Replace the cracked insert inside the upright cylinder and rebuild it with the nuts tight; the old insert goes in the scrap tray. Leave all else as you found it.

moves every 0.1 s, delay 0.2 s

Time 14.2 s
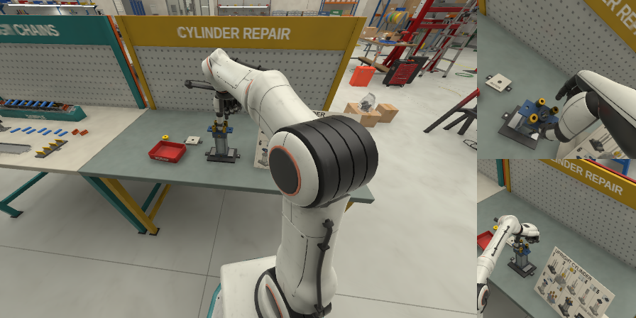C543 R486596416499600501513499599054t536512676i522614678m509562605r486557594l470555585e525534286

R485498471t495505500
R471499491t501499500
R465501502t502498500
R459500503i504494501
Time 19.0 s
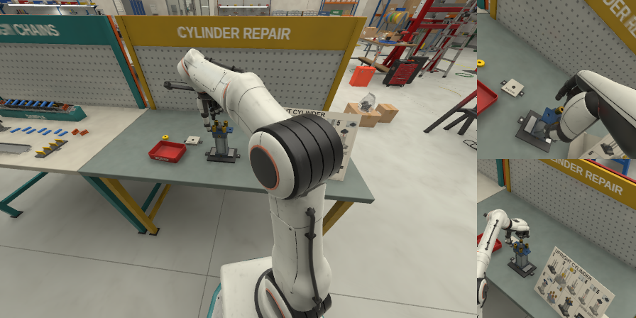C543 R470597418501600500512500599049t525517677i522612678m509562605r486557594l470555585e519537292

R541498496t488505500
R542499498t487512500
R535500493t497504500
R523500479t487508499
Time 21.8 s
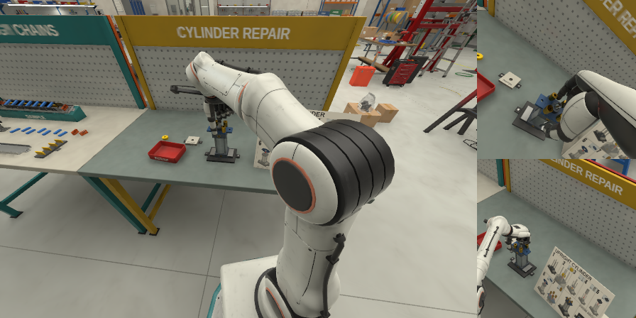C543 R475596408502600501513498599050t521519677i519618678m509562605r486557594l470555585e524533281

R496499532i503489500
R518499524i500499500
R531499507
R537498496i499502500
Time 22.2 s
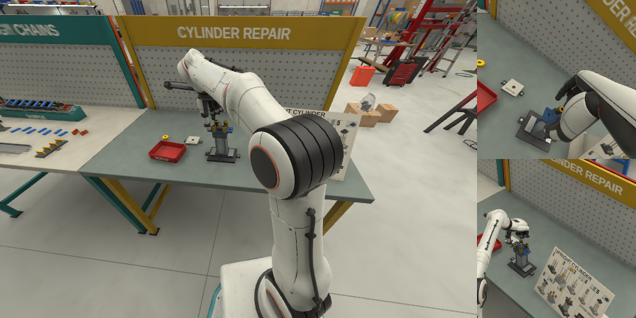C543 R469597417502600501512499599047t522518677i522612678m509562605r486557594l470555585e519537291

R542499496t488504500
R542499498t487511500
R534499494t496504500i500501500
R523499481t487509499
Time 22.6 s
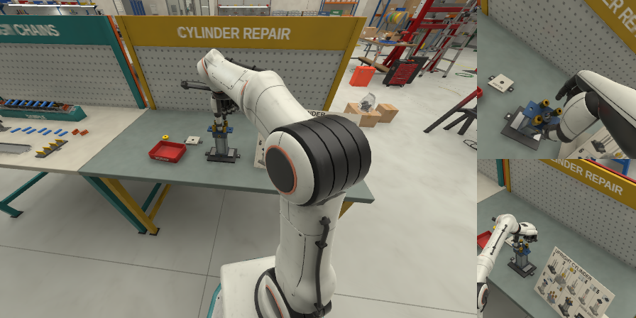C543 R483596416500600501512499599053t528514677i521614678m509562605r486557594l470555585e523535287

R509499469t491513499
R499499474t500503500
R499499489t503499500
Rt504497500
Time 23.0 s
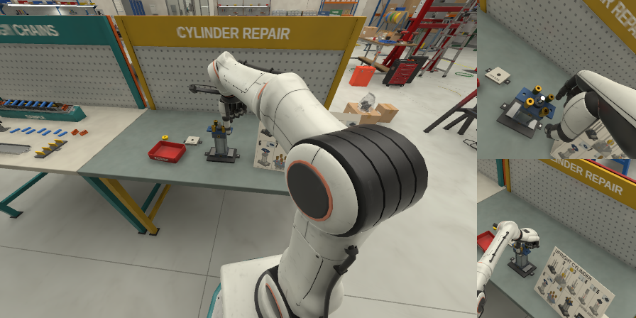C543 R490596408500600502512498599046t517521676i521615678m509562605r486557594l470555585e528532277

Rt502498500
R498499499
R486499499
R473499499
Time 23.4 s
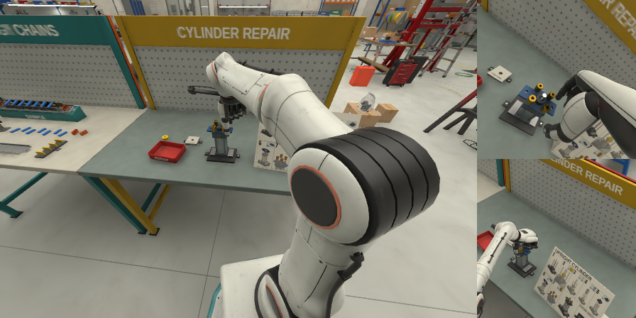C543 R489596407501600502512498599048t521519676i521615678m509562605r486557594l470555585e529532275

R466499501
R462500502i503492500
R463500501i502489500
R469499505i500498500
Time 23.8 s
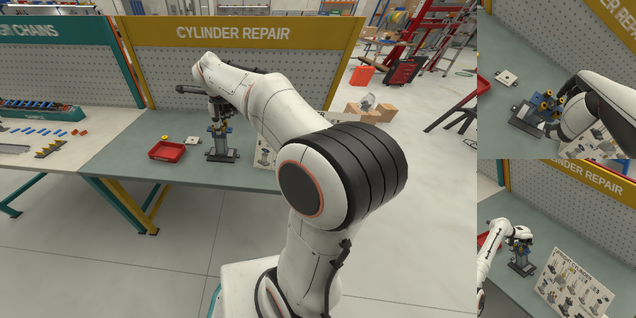C543 R476596407501600501512499599049t521518676i521616678m509562605r486557594l470555585e524533281

R479499519i504492501
R497499532i502490501
R518499524i500498500
R531499507i499501500
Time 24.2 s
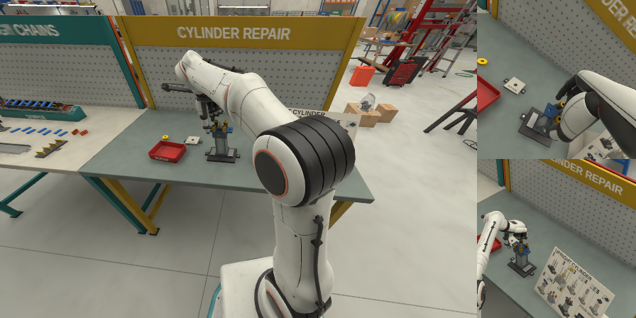C543 R468596414502600501512499599048t521518676i522614678m509562605r486557594l470555585e520535288

R538498496i500502500
R542499496t489504500
R541499498t487511500i500501500
R534499494t496504500
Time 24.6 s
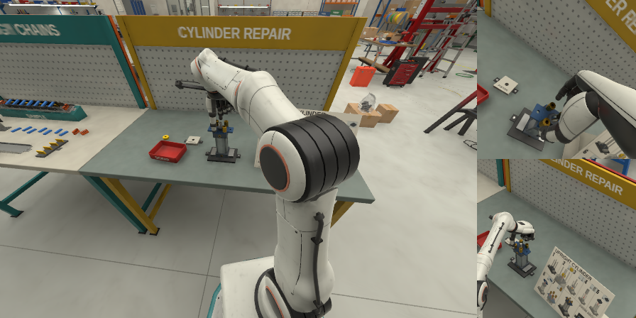C543 R479596417501600501513499599054t525513677i521614678m509562605r486557594l470555585e522535289

R523499479t488508500
R507499467t490513499
R485499473t500503500
R472499491t502499500
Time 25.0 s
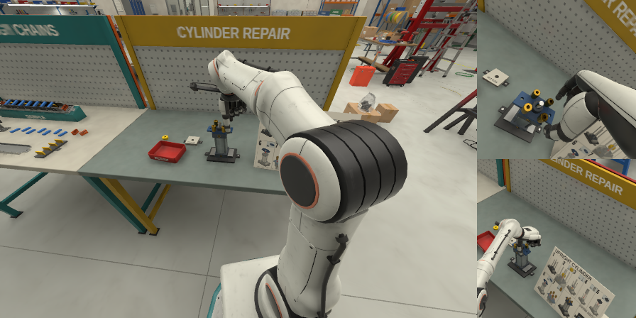C543 R490597410500600501512499599048t519519677i521615678m509562605r486557594l470555585e527533281

R466500502t503497500
R461500503t502498500i504492500
R462500501i503489500
R468499505i501498500
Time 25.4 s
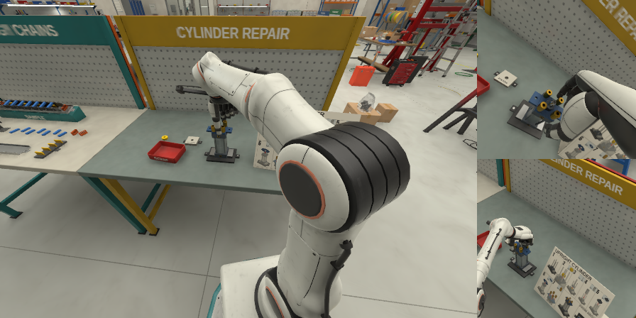C543 R476596407501600501512498599049t520519677i521616678m509562605r486557594l470555585e524533281

R478499519i504492501
R497499532i502490500
R518499525i500498500
R531499507i499501500
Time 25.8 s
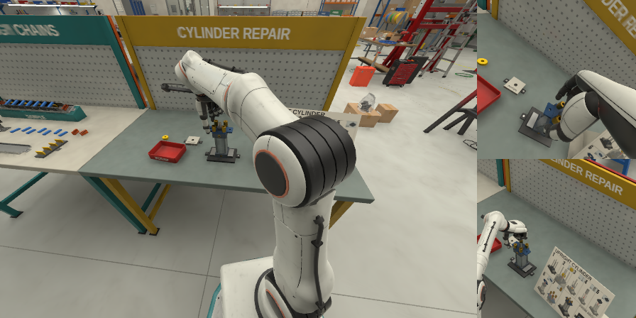C543 R468596414502600501512499599048t521518677i522614678m509562605r486557594l470555585e520535287

R538498496i499502500
R541499496t488505500
R542498498t487511500i500501500
R534499494t496504500
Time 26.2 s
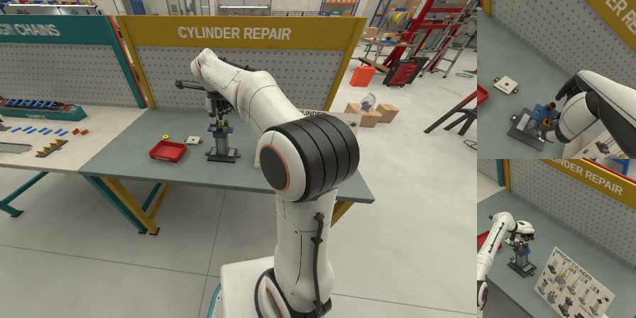C543 R479596417501600501513499599054t525513677i521614678m509562605r486557594l470555585e522535289

R523499479t488508499
R506499467t491512499
R484499473t500502500
R471499491t502499500
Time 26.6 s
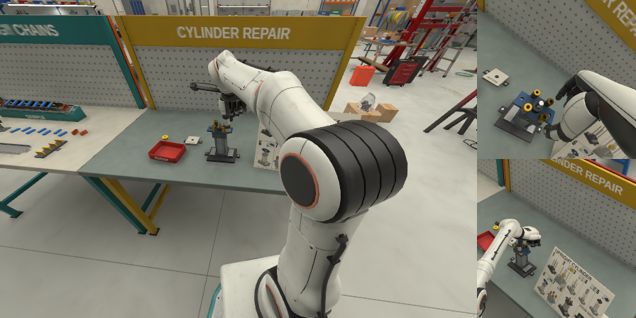C543 R490596410500600501512499599048t519519677i521614678m509562605r486557594l470555585e527533281

R466500502t504498500
R461500503i504492500
R463500502t501499500i503489500
R469499505i501498500
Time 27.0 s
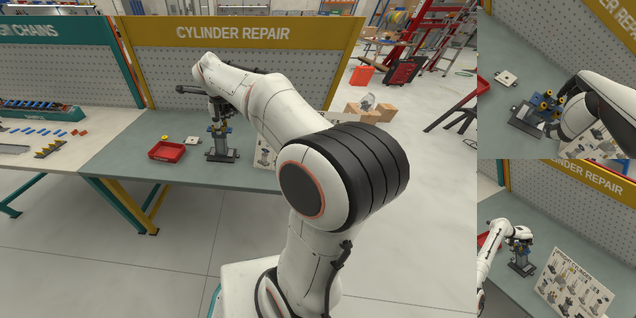C543 R476596407501600501512498599049t521519676i521616678m509562605r486557594l470555585e524533281

R479499519i504492500
R498499531i502490500
R518499524i500499500
R531499507i499501500
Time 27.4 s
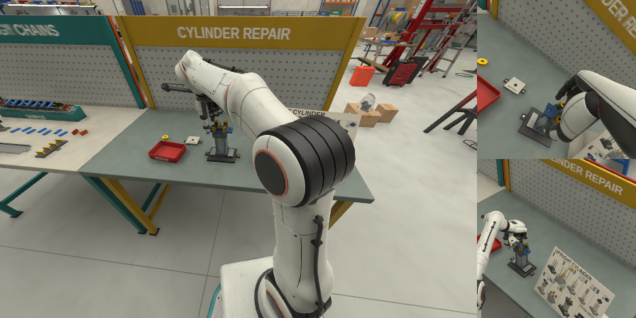C543 R468596414502600501512499599048t521518676i522614678m509562605r486557594l470555585e520535288

R538498497i499502500
R541499496t488506500
R540499498t490512500
R533499494t496504500
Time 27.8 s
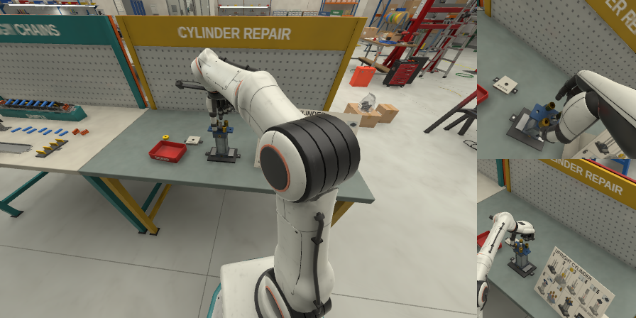C543 R480596417501600501512499599053t524513677i522614678m509562605r486557594l470555585e522535289

R523499481t488508499
R510499469t489513499
R499499474t499503500
Rt502499500
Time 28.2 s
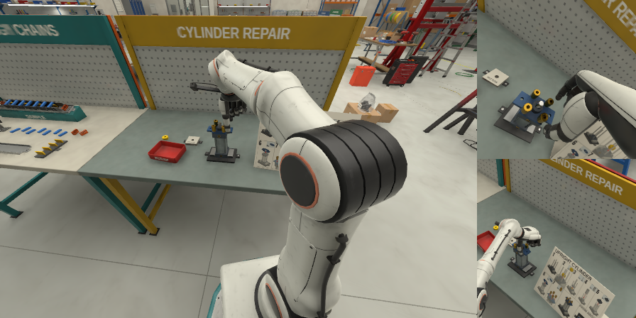C543 R490596411500600501512499599048t519519676i521614678m509562605r486557594l470555585e527533281

Rt504497500
hold
R499499499
R487499499
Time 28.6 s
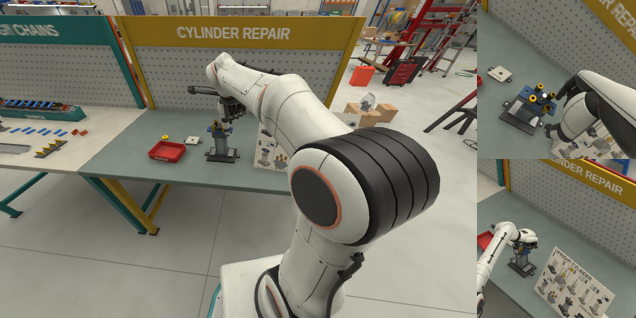C543 R489596407501600502512498599048t521519676i521614678m509562605r486557594l470555585e529532275

R473499499
R465499501
R461499501
R463500501i502490501
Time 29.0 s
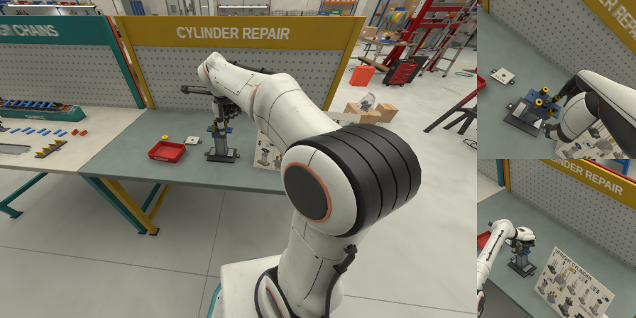C543 R480596407501600501513498599052t521518676i520622677m509562605r486557594l470555585e525533279

R469499505i501498500
R479499519i504492501
R497500532i503489500
R518500525i500498500
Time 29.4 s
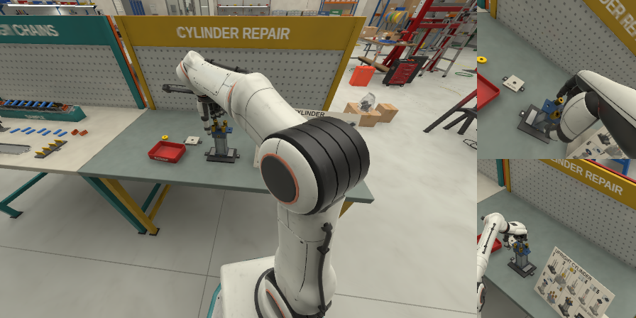C543 R468596410501600501513499599050t521518676i521617678m509562605r486557594l470555585e521534284

R531499507i500501500
R537497496i499502500
R541498496t488505500
R541499498t488511500
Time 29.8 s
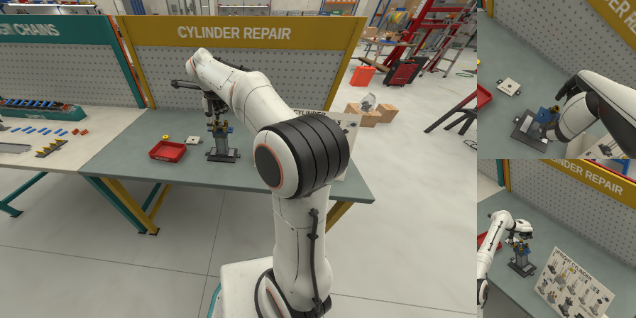C543 R477596417501600501513499599057t530509676i522614678m509562605r486557594l470555585e522535289

R534499494t496504500i500501500
R524500479t488508500
R507499467t491512500
R484499473t500502500
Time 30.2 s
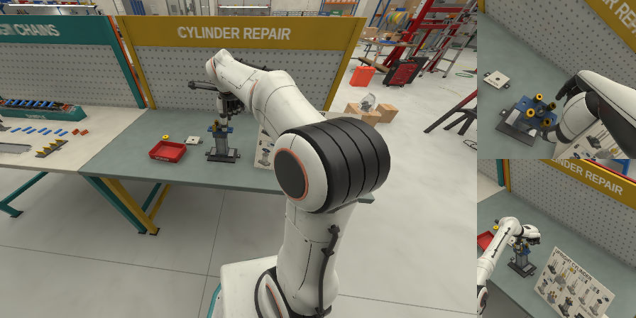C543 R490596414501600501513499599052t521514677i521614678m509562605r486557594l470555585e526534284

R471499491t503499500
R466500502t503498500
R460500504i504492500
R463500502t501499500i503489500
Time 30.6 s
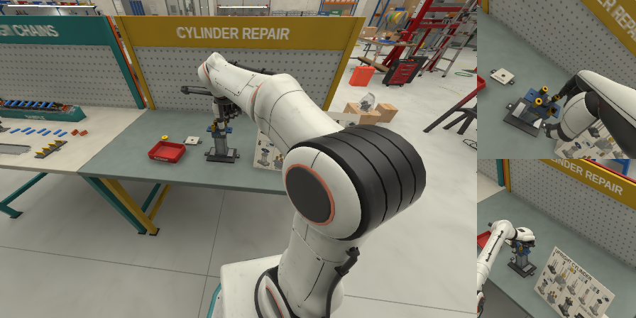C543 R482596407501600502513498599052t520520677i518624678m509562605r486557594l470555585e527532277

R469499505i500498500
R479499519i503492501
R497500531i502490500
R518499524i500498500
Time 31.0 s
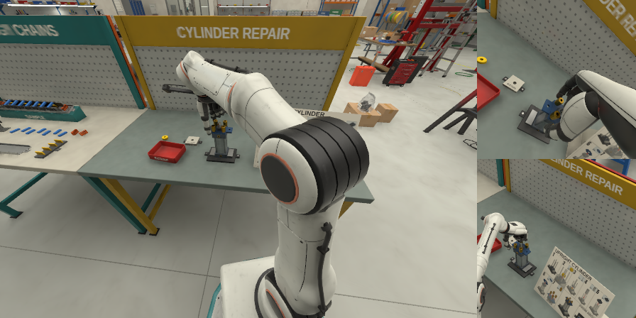C543 R468596410501600501513499599050t521518677i521617678m509562605r486557594l470555585e521534285

R531499507i500501500
R538497496t497501500
R542498496t488505500i500502500
R542499498t488511500
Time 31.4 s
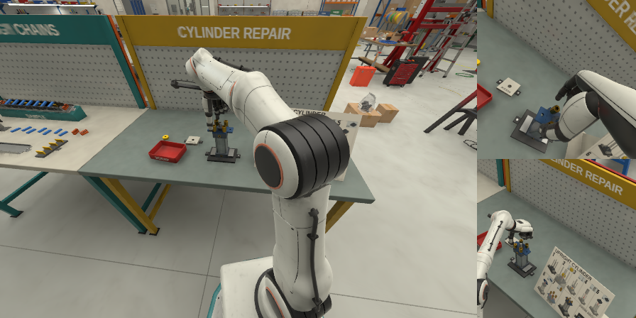C543 R475596417500600500513500599055t533511677i522613678m509562605r486557594l470555585e520536291

R534500494t496504500
R523500479t488508499
R506499467t490512499
R484498473t500502500
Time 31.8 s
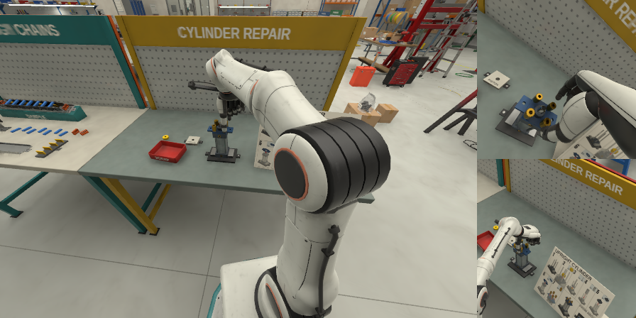C543 R490597414500600501513499599053t522514677i522615678m509562605r486557594l470555585e526534284

R472498491t503499500
R466500502
R461500503i504492500
R463500502i502489500
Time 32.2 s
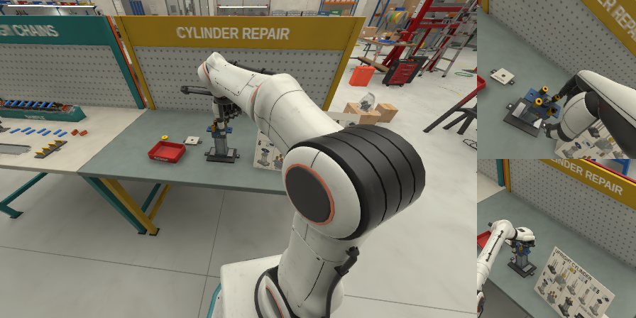C543 R482596407501600502513498599052t520519677i518624678m509562605r486557594l470555585e527532277

R469499505t500499500i500498500
R478499519i503492500
R496499532i502490500
R518499525i500498500
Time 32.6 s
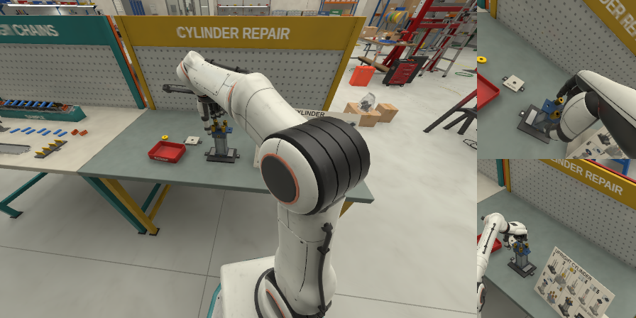C543 R468596410501600501513499599050t521519676i521618678m509562605r486557594l470555585e521534284

R531499507i500501500
R538498496
R541499496t488505500i500502500
R541499498t488512500
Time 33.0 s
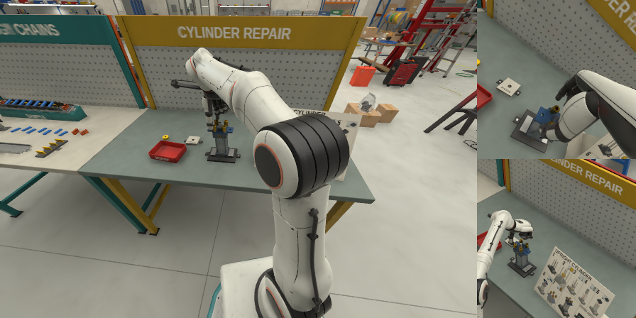C543 R475596417500600500513500599056t533511677i521613678m509562605r486557594l470555585e520536291

R534499494t497504500
R524499480t488508499
R509499469t491512499
R499499475t500502500
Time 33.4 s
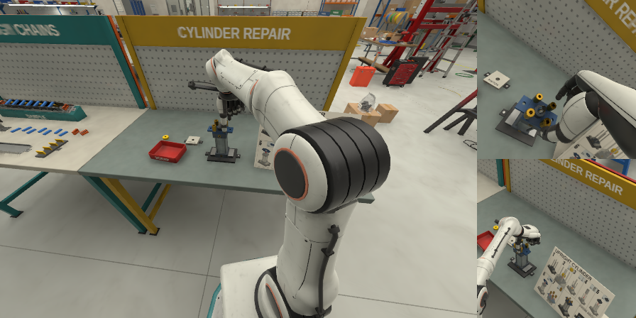C543 R490596414501600501513499599053t522514677i521615678m509562605r486557594l470555585e526534284

R499499490t502499500
hold
Rt502499500
R499499499
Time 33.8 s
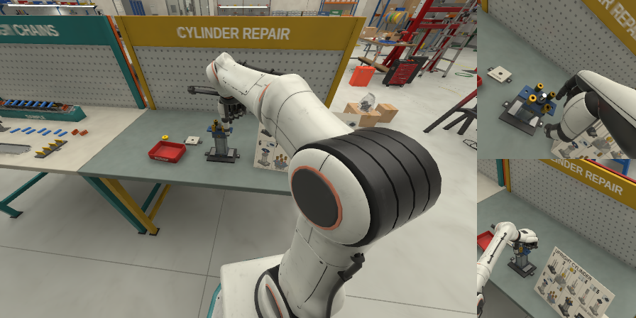C543 R489596407501600502512498599048t520519676i521615678m509562605r486557594l470555585e529532275

R486499499
R473499499
R466499501
R462500501i503492501
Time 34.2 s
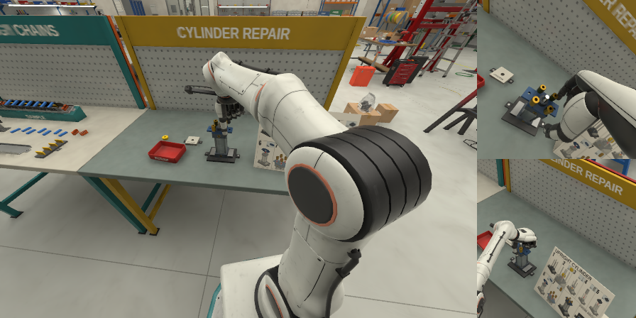C543 R486596407501600501512498599050t521519676i519618677m509562605r486557594l470555585e528532276

R463500501i502489501
R469499505i501497500
R478499519
R497500532i503490500
